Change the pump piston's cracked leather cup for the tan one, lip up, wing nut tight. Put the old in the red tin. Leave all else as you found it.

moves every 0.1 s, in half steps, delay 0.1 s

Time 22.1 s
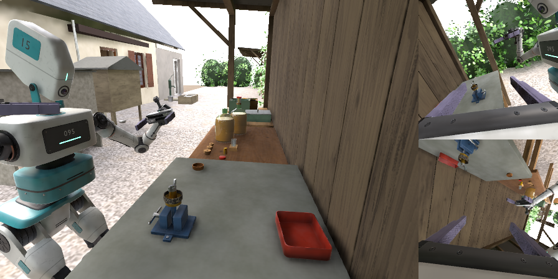C516 R386524413584507554446507584128e324589347 L430556494493507401403522509128e389607581

hold
R500496500 L500496500
R500488500e500488500 L500488500e500488500
R500476500e501476502 L500476500e500474500
R500464500e500464500 L500464500e500464500
R500454500e498454497 L500454500e503458500
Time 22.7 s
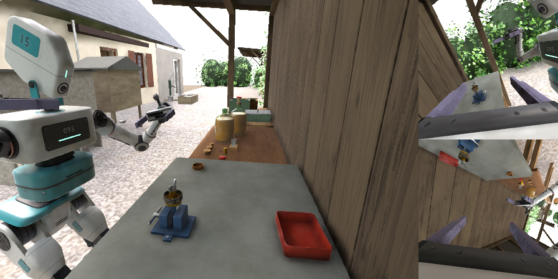C516 R386520413584507554446507584128e324585347 L429552494493507401403522509128e389604582

R500450500e497448495 L500450500e506452501
R500456500e499454498 L500456500e501456502
R500460500e501462502 L500460500e498460501
R500458500e500458500 L500458500e500460500
R500460500e500460500 L500460500e500462500
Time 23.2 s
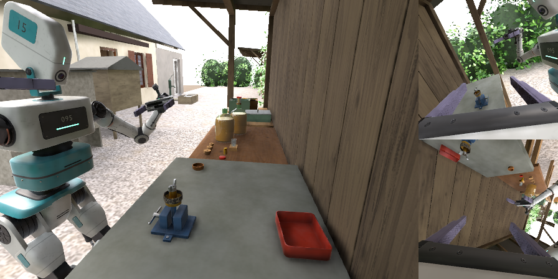C516 R386507413584507554446507584128e324572346 L430539494493507401403522508128e389592582

R500462500e500462500 L500462500e500462500
R500464500e501466502 L500464500e497464500
R500460500e500460500 L500460500e500460500
R500458500e500458500 L500460500e500460500
R500462500e501462502 L500462500e499462498
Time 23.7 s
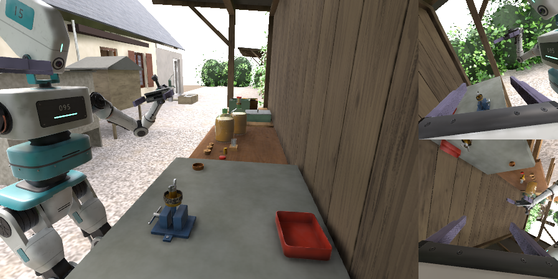C516 R386496413584507554446507584128e324561346 L430528494493507401403522509128e390581582

R500460500e501462502 L500460500e500460500
R500460500e500460500 L500460500e500460500
R500462500e500462500 L500462500e500462500
R500466500e501466502 L500466500e497464500
R500474500e503476508 L500474500e492468499
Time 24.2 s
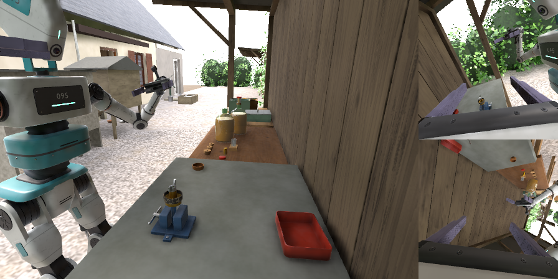C516 R386485413584507554446507584128e324550346 L430517494493507401403522509128e390570582

R500486500e502488506 L500486500e493482497
hold
hold
hold
hold
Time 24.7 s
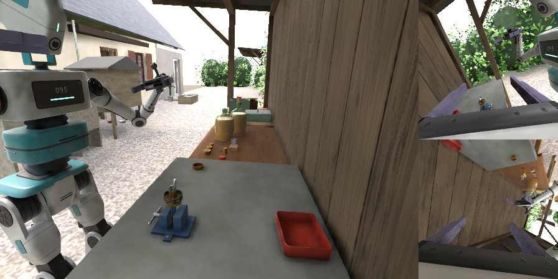C516 R386483413584507554446507584128e324547347 L430514494493507401403522509128e388566581

hold
B503500499
B512500495
B524500491
B536500486
B546499482
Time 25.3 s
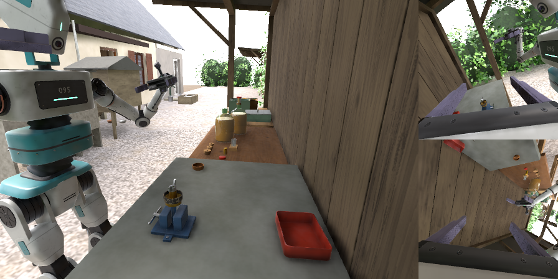C516 R393482408585507552448507585128e330547344 L439514489490507401403522511128e400566577

B554499479
B559499477
R502500499 B562499476
B562498476
B559498477
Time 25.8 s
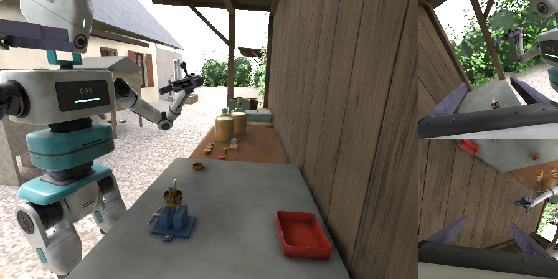C516 R415482392589507545455507589128e345547335 L467514469482507402404522519128e431566562

L499498498 B553499479
B546499482
B536499485
B525500490
B513500495
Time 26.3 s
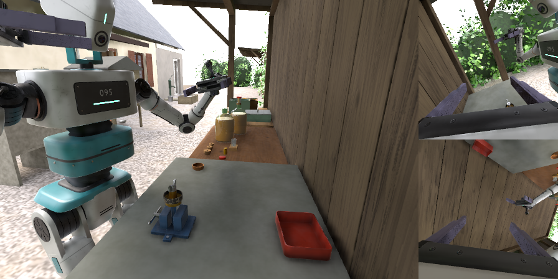C516 R433483376592507538461507592128e360547323 L490514448475507403406522526128e464565543

L496498505
hold
hold
hold
hold
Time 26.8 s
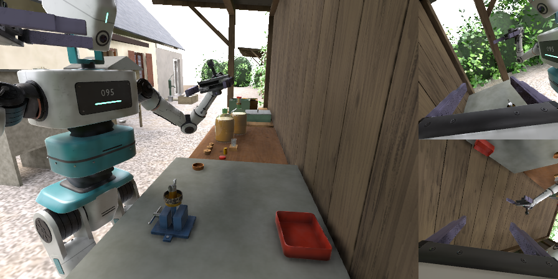C516 R433482375592507538462507592128e361547322 L491514448475507403406522526128e467566541

hold
L500500500
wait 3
R513500511492500506460 L496526501510500500460
R526502523484498512460 L492552499520500500460
R535502529479498515460 L490570500524502500460
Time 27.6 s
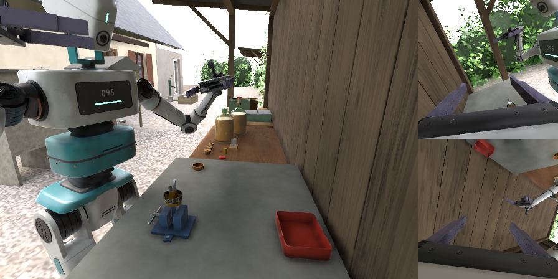C516 R435483376592510538461509592128e360544321 L491516447475510404406521527128e467565541

R538504529476496517500e514408482 L487578499527502500500
R538508529474496519460e562422490 L486586500532500500500
R542514531472494520464 L486594500534500500460
R540528533471492521500 L486598500536500499460
R535542529470492524500 L487596502536498499500
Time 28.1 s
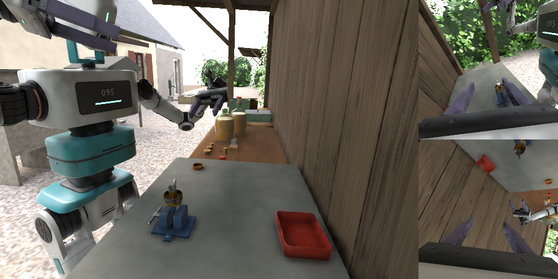C516 R446485384587534536455522586085e369521317 L488539447474536410406513532073e463563548

R530554525472492523500 L485596503536498499500
R526562523472490523500 L485596503535498497500
R524570520472488523500 L485594503535498497500
R523576518475488523500 L486592505535496497500
R520580518475488523500 L491578504529496496500
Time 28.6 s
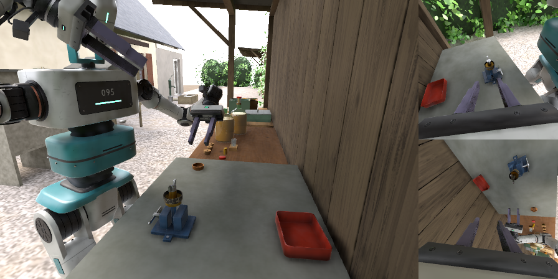C516 R454500391573562530441534573052e387512321 L483566448477564427406504533052e462558552

R517584517475486523500 L492556503522498497500
R516588516476484525500 L494532502513498498500
R515592514479484525500 L498512501
R515592514479484525500 L500502500
R513594515479484525500e538510522
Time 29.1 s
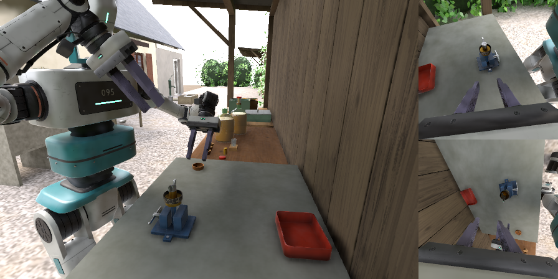C516 R459524396552583522424533556052e399514327 L482579449480577439405500531052e464557552

R515594514479482525500e532504521 Le501508494
R512594513481482526500e530496521
R514592512481482526500e536502526
R514592512483482527500e543514533
R512592513485480528500
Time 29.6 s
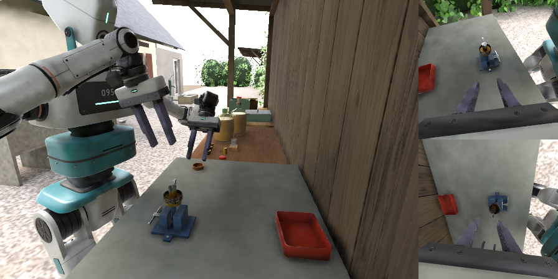C516 R463554400523597509408519534052e412516335 L482579449480577439405500531052e464558551

R512588513487480526500e542514539
R510576510488484521500e533498536
R507556507492488516500
R503532505495494511500
R501512502
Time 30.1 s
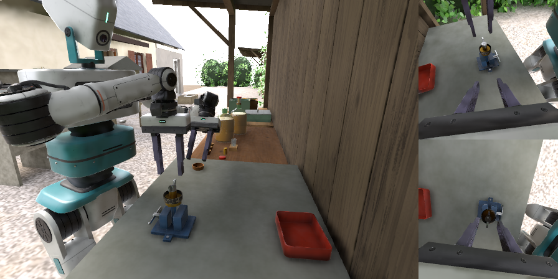C516 R466573403501600501402501519052e420518343 L482580449480576439405500531052e464558551

hold
hold
hold
R500522500
R500546500500500500462
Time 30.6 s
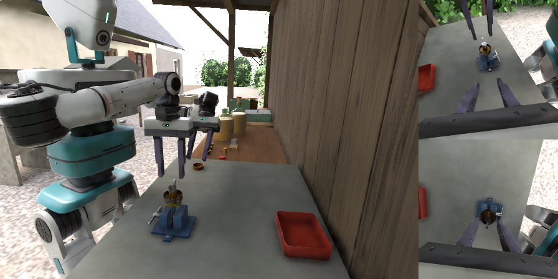C516 R466575403500600500402500518052e421519344 L482579449480576439405500531052e464557551

R500552500
R500542500
R500524500
hold
hold
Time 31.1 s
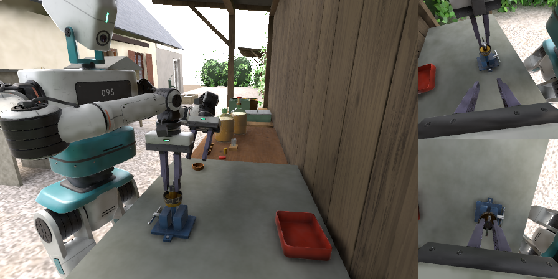C516 R466585403500600500402500518022e420524344 L482579449480576439405500531052e464557551

R500502500500500500490
R500502500500500500490
R500502500500474500500
R500502500500430500500
R500502500500400500500
R498502501500390500500
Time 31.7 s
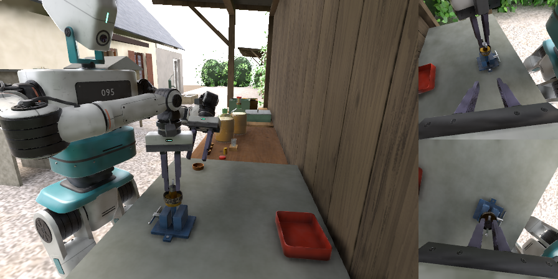C516 R466585403500600500404500473022e420524344 L482579449480576439405500531052e464557551

R498502501500390500500
R497502500500390500500
R497502500500414500540
R496502498500458500540
R496502498500488500540
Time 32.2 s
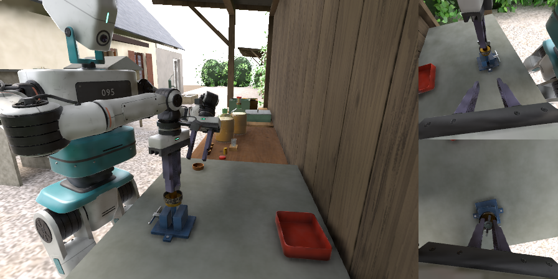C516 R467585403500600500452500412022e420523344 L482579449480576439405500531052e464557551

R496502498500498500540
R496502498500500500540
R498500501500500500529
hold
hold
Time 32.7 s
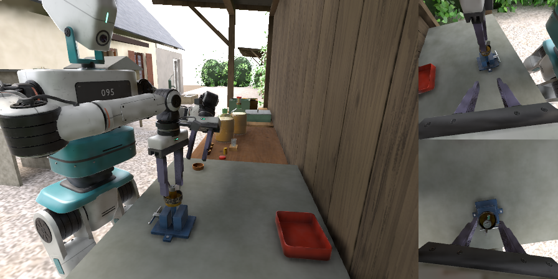C516 R466586403500600500453500412062e420523344 L482579449480576439405500531052e464557551

hold
hold
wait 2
R472494495500512500500
R445488488500524500500
R438490475500528500500
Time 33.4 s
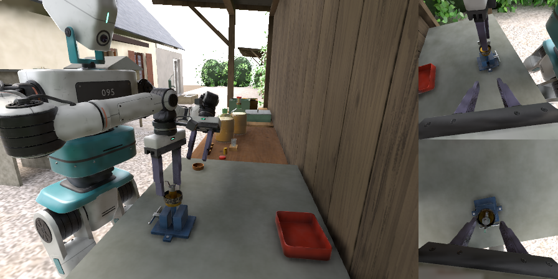C516 R460584402500600500445500416068e417523340 L482579449480576439405500531052e464557551

R446498462501528502500
R477500450501528502500
R511500443501528502500
R542500463498528501500
R557500491498528501500
